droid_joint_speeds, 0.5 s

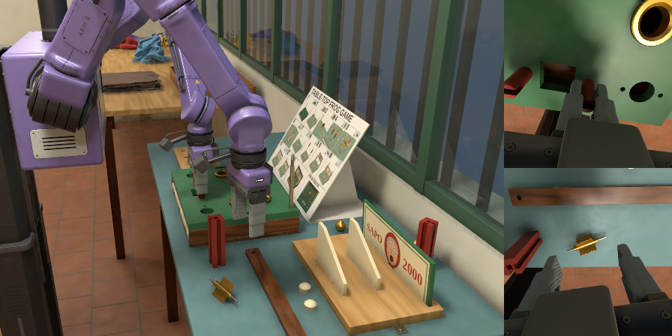R joints 158 14 -17 123 -3 -37 -12, 399 -370 172, 0 0 -100, 20 -98 0, 69. L joints 131 -12 43 109 -36 -41 91, 355 -35 100, 0 0 -100, 3 -100 0, 16. Torso joints 786. Base. Camera 192 -1231 653, 22 90 -38, 97 -24 0

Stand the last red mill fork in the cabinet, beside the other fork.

[0.00, 0.00, 0.00, 0.00, 0.00, 0.00, 0.00, 0.27, -0.01, -0.01, -0.01, -0.01, 0.00, 0.01, 0.00, 1.00, 0.000, 0.000, 0.000, 0.000]
